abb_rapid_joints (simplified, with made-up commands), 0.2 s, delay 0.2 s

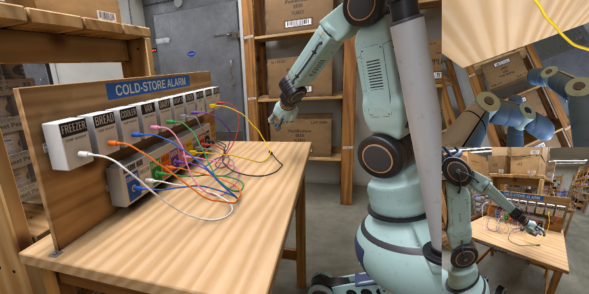R joints 36 -11 133 -80 20 77, 317 -345 132, 29 -72 -63, 68 -31 67, 33, tips 0 29 102, 20 11 147, -20 11 147. Torso joints 81. Base. Camera 106 854 371, 37 -89 -26, -93 -36 -8
MoveAbsJ [35.8,-11.0,132.9,-80.0,20.0,76.6], v10, fine, tool0;
g_MoveTo 33.4;
Set_thumb [0.0,28.5,102.4];
Set_index [19.9,11.4,146.6];
Set_middle [-19.8,11.1,146.8];
Set_torso [81.0];
Set_base [0.0,0.0,0.0];

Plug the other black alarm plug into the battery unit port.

MoveAbsJ [42.0,-6.2,132.5,-56.5,10.5,64.3], v500, fine, tool0;
g_MoveTo 33.7;
Set_thumb [0.0,28.7,102.5];
Set_index [20.2,11.7,146.7];
Set_middle [-19.6,10.9,146.4];
Set_base [0.1,0.0,0.0];
